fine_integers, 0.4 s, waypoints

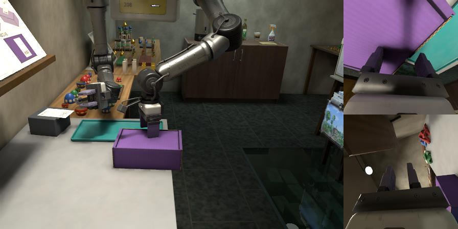R 501 -117 994, 97 -20 15, 18 14 -97, 30. L 511 114 906, 0 0 -100, -88 -48 0, 77. Base. Camera 1405 285 1340, -92 -10 -38, -12 99 4
50074,-11681,99408,-8753,12923,-12970,3023,51148,11370,90561,-26992,16050,-61,7733,0,0,0

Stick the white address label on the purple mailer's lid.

47073,-15013,95820,-6630,16147,-14758,3023,51146,11380,90550,-26997,16063,-48,7736,2,-1,1
